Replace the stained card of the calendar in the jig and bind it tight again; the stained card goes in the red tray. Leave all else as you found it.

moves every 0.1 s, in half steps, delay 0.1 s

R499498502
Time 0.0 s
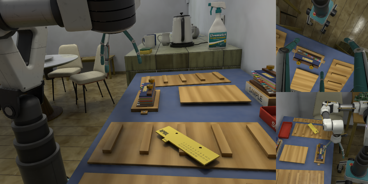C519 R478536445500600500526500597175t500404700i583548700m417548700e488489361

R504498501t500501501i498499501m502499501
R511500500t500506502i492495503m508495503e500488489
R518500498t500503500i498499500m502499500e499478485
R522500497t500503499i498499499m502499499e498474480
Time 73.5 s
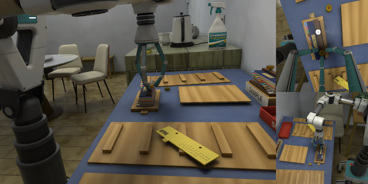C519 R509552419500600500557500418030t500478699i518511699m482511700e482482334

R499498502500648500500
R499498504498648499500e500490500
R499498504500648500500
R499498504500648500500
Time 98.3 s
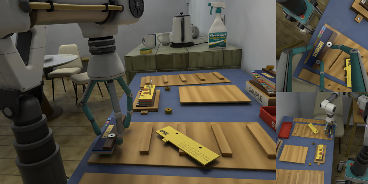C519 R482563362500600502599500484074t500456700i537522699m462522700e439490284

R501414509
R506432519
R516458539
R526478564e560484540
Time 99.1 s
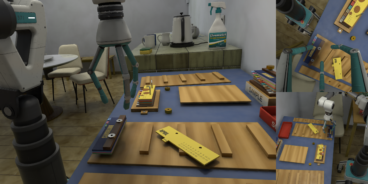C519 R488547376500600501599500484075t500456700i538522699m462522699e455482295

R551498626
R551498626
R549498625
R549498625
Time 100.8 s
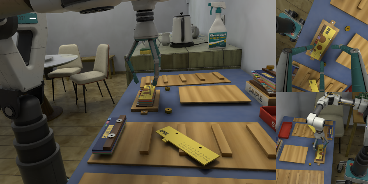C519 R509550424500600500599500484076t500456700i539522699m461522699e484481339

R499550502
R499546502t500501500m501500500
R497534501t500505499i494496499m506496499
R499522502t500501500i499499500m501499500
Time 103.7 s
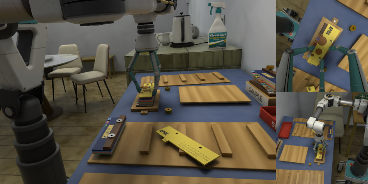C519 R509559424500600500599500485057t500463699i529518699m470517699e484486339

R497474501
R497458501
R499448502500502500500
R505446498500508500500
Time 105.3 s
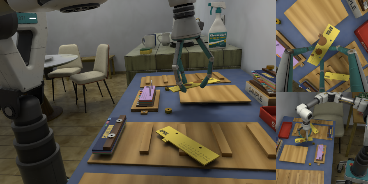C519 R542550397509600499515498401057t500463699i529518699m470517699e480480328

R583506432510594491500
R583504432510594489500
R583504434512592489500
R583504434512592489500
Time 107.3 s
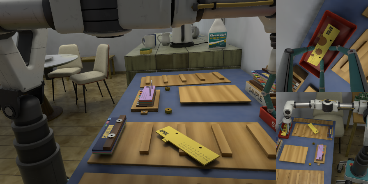C519 R595567358524597498403524510057t500463699i529518699m470517699e487491353

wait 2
Rt500502500i500498500m501498500
Rt500501500i499500500m499500500
Rt500499500i501501500
R492494504t500499500i502501500m498501500
R492488504i501500500m499500500
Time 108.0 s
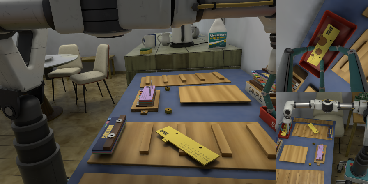C519 R595567358524597498403524510059t500462699i529518699m470518699e487492353

R490478503t500499500i501500500m499501500
R485462501t500497500i503501500m497502500
R478442503
R466434499499496502500i504502500m496502500
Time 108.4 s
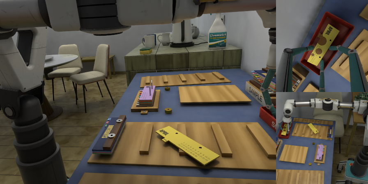C519 R594563358524597498404524510064t500459699i531519699m468519699e487490349

R453440496499492504500t500501500i503501500
R430456488497484508500t500499500i503501500m498501500
R405474480496476511500t500499500
R385486472495468513500i502501500m498501500
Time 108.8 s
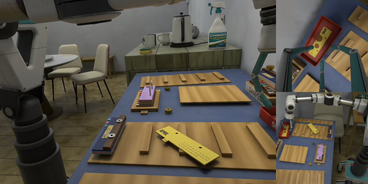C519 R585554357522598498403522504069t500459699i535521699m465521699e483485336

R370490467495464515500
R361492466496462518500t500499500i502501500
R359490466496460518500
R359492466498460518500t500498500m499501500
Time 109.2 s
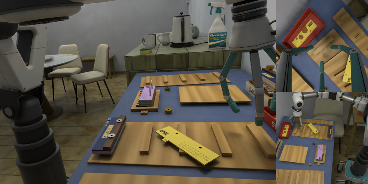C519 R562552350515599498403514482072t500458699i537522699m463521699e472484314

R359492466498460518500e429496418
R367492468500462519500i501500500m499501500e432496429
R383494472500466517500
R407502480502472513500
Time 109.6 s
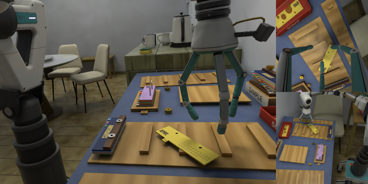C519 R537551344505600499409505460075t500456699i537522699m462522699e459483299

R433518485501480509500
R458526492500488506500
R478530496
R491522501
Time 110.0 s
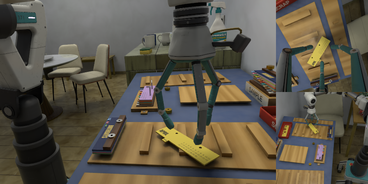C519 R525555341501600500414500449075t500456699i538522699m462522699e452485292

R497512503
hold
hold
hold
R499508504
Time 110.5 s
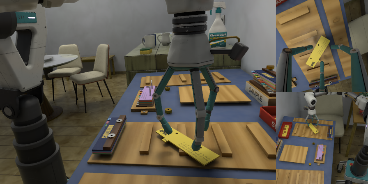C519 R525557341500600500414500449075t500456699i538522699m462522699e451486292

R499518504m500499500
R497534503t500505500i494497500m506496500
R497542501t500502500i499500500m501499500
R497540501t500506499i493496499m507496499
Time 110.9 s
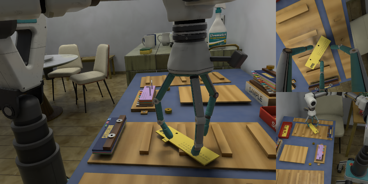C519 R525561341500600500414500449069t500459699i535520699m465520699e451488292

R499528502t500498500i502501500m498501500
R499514504
Rt500497501i504502501
hold
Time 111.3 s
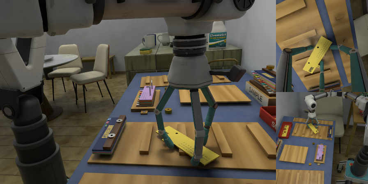C519 R525566341500600500414500449071t500458699i536521699m464520699e451490292

hold
Rt500503500i498499500m502499500
Rt500508500i493496500m507496500
Rt500502500i498499500m502499500
Rt500505499i494496499m506497499
Rt500504499i495497499m505497499
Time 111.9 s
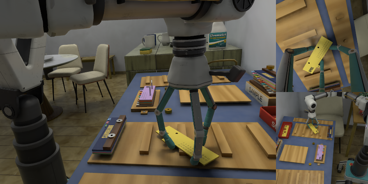C519 R525566342500600500414500449062t500462700i533519700m468519699e451490292

Rt500505499
Rt500505500i496497500m503497500
Ri498497500
Rm502496500
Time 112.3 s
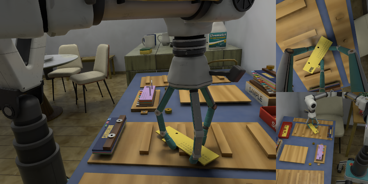C519 R525566341500600500414500449057t500463699i529518699m471518699e451490292

Rt500505499i498496499
R499496502
R499486502
R499474502
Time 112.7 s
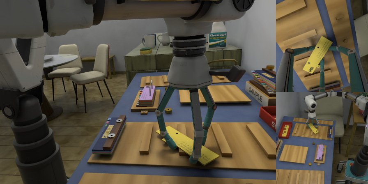C519 R525566341500600500414500449057t500463700i529518699m471518699e451490292

R499450502
R497428503i500496500
R495416507501500498500
R495418515501502498500
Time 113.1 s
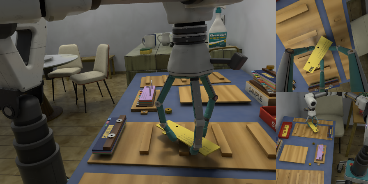C519 R525559341500600500414500449057t500463699i529518699m471518699e451488292

R489438537500508500500
R483460560500514500500e518480515
R476482591500522500500m501496499e526486522
R469492612500526500500
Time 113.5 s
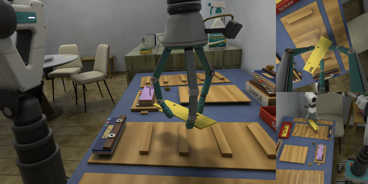C519 R523548347501600500412501452057t500463699i530517699m471518699e453483293

R466496626500530500500
R465498630499532502500
R464498632502532501500
R464498632502532501500
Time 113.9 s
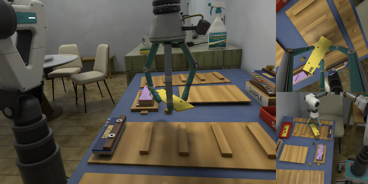C519 R518547367501600500405501468057t500463699i530517699m471517699e460481300

R464498632502532501500
R464498634502532501500
R464498634500532500500
R463498631500532500500
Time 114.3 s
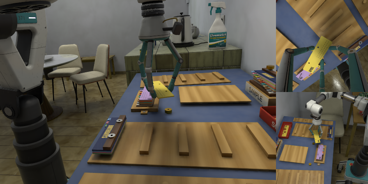C519 R512547390501600500401501487057t500463699i530517699m471517699e471481312

R464498627500530500500
R467498620502530501500
R471502600502524501500e532494573
R480508576502518501500
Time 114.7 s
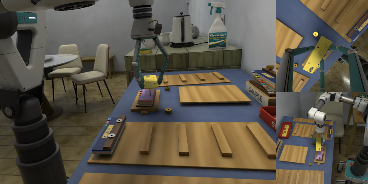C519 R506547412501600500400501506057t500463699i530517699m471517699e480480328

R486516546500512500500
R494520523
R497516508
hold
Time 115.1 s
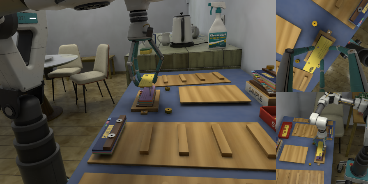C519 R504550422500600500401500515057t500463699i530517699m471517699e483480336

R497502501
hold
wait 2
R497502503501500498500
R497506503
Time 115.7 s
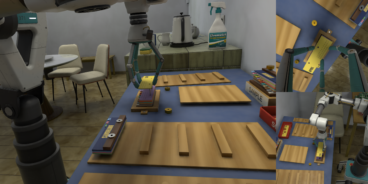C519 R504551422500600500401500515057t500463699i530517699m471517699e483480336

R497510503
R499512504
R499512504
R499510504
